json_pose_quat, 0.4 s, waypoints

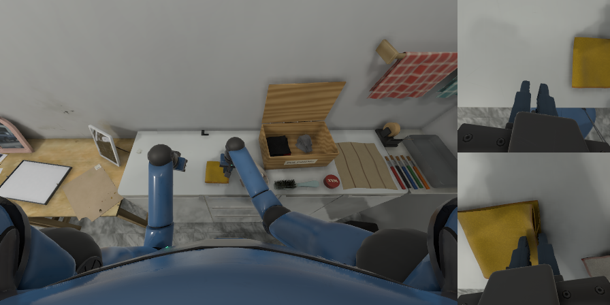R 499 9 23, 0 15 -99, 0 -99 -15, 15. L 456 217 140, 31 0 -95, -17 -98 -5, 14. Base. Head 0 58. Camera 99 0 832, 53 0 -85, 0 -100 0
{"right": {"position": [0.499, 0.009, 0.023], "rotation": [0.077, -0.997, 0.002, 0.000], "gripper": 0.015}, "left": {"position": [0.456, 0.217, 0.140], "rotation": [0.014, -0.984, 0.088, -0.155], "gripper": 0.014}, "base": [0.000, 0.000, 0.000], "head": [0.002, 1.011]}

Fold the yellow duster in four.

{"right": {"position": [0.499, -0.011, 0.046], "rotation": [0.082, -0.997, 0.002, 0.000]}, "left": {"position": [0.455, 0.217, 0.141]}}
